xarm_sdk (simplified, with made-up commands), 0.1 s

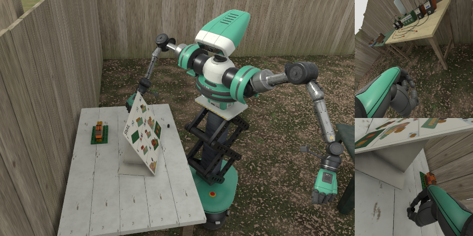R 392 -378 55, 12 -23 -96, 90 43 1, 3, tips 15 33 124, 16 57 126, 6 44 68, -9 40 59, -21 40 54. L 254 734 174, -1 0 -100, -90 -43 1, 0, tips 17 -37 106, 18 -57 108, 6 -43 74, -10 -40 66, -21 -39 59. Base. Camera 1157 872 1001, -57 -61 -55, -75 65 5
right.set_servo_cartesian([391.9, -378.0, 54.7, 179.4, 15.2, 115.4])
right.set_gripper_position(26)
right.move_thumb(14.9, 32.6, 124.4)
right.move_index(15.8, 57.1, 125.8)
right.move_middle(6.3, 44.0, 67.7)
right.move_ring(-9.5, 40.1, 59.3)
right.move_little(-21.1, 40.4, 54.1)
left.set_servo_cartesian([254.4, 734.2, 173.6, 179.3, 0.3, -64.7])
left.set_gripper_position(0)
left.move_thumb(17.1, -36.7, 105.9)
left.move_index(18.4, -57.3, 108.0)
left.move_middle(6.4, -43.4, 74.2)
left.move_ring(-9.7, -40.1, 65.8)
left.move_little(-21.4, -39.0, 59.4)
base.move(0.0, 0.0, 0.0)

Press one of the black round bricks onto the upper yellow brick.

right.set_servo_cartesian([441.1, -389.3, 72.4, 179.4, 15.2, 122.9])
right.set_gripper_position(0)
right.move_thumb(16.9, 51.0, 118.5)
right.move_index(18.8, 39.1, 118.8)
right.move_middle(6.3, 43.9, 65.4)
right.move_ring(-9.5, 41.1, 57.2)
right.move_little(-20.7, 40.2, 52.6)
left.set_servo_cartesian([254.8, 734.2, 173.5, 179.2, 0.3, -64.7])
left.set_gripper_position(3)
left.move_thumb(17.1, -37.4, 105.5)
left.move_index(18.2, -57.8, 108.1)
left.move_middle(6.3, -43.5, 74.7)
left.move_little(-21.1, -39.3, 59.3)
